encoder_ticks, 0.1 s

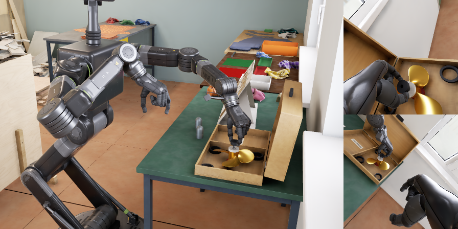R joints 71 63 -38 132 75 -96 45, 392 -238 1081, 0 0 -100, 97 23 0, 41, tips 15 8 124, 15 85 126, 6 43 74, -10 40 66, -21 39 60. L joints 92 10 -100 55 92 -44 5, 643 -23 912, 0 0 -100, -75 66 0, 18, tips 15 -24 124, 15 -68 125, 6 -45 62, -10 -43 56, -22 -42 51. Torso joints 284. Base. Camera 875 -1418 1556, -32 88 -36, 94 34 2
2861,2760,1613,3545,2906,952,2563,41,15,8,124,15,85,126,6,43,74,-10,40,66,-21,39,60,3093,2158,910,2679,3093,1545,2111,18,15,-24,124,15,-68,125,6,-45,62,-10,-43,56,-22,-42,51,284,0,0,2048

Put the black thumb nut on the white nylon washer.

2861,2760,1613,3545,2906,952,2563,41,14,8,124,15,85,126,6,43,74,-10,40,66,-21,39,60,3091,2157,909,2678,3092,1546,2110,3,16,-35,122,17,-56,122,6,-45,63,-10,-43,55,-21,-42,51,284,0,0,2048
